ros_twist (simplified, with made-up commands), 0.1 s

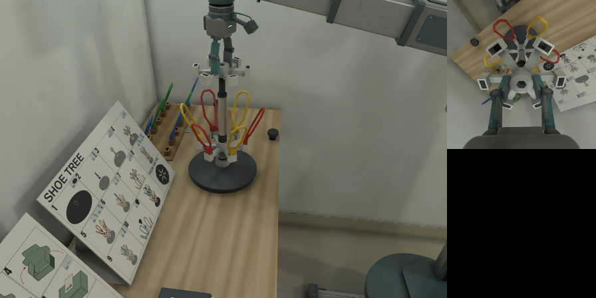R 786 -67 375, 0 0 -100, 47 88 0, 44. Base. Camera 652 834 749, 12 -80 -59, -99 -14 -1

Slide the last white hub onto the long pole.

twist: {linear: {x: -0.003, y: 0.004, z: -0.027}, angular: {x: 0.00, y: 0.00, z: 0.00}}
gripper: {position: 0.034}
cmd_vel: {linear: {x: 0.000, y: 0.000}, angular: {z: 0.00}}
